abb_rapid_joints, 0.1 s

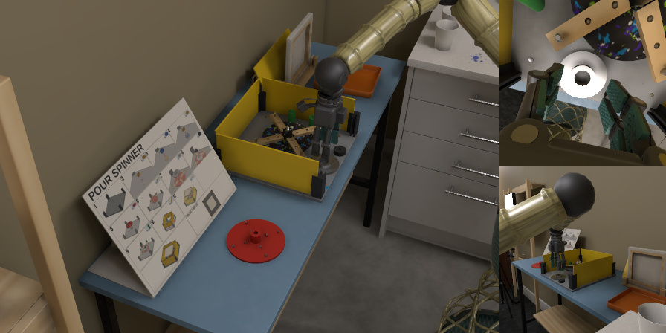R joints 122 32 65 108 -66 -76 -111, 679 -49 73, 0 0 -100, -3 -100 0, 62. Torso joints 461. Base. Camera 331 1327 1173, 30 -71 -64, -92 -38 -1
MoveAbsJ [122.1,31.9,64.8,108.3,-66.1,-76.0,-110.8], vmax, fine, tool0;
g_MoveTo 61.9;
Set_torso [460.5];
Set_base [0.0,0.0,0.0];

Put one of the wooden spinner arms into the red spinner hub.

MoveAbsJ [124.0,31.4,65.7,105.9,-63.5,-78.4,-108.1], vmax, fine, tool0;
